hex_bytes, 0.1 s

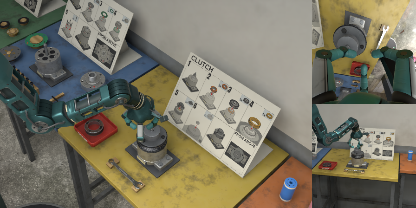R -50 1177 993, 0 100 0, -87 0 -48, 40, tips 0 -28 136, 25 14 136, -25 14 137. Camera 2177, 0 72 69, 100 0 0

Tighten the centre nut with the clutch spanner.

83B90A80A7FB7F97A1B99800800800800800800800800800
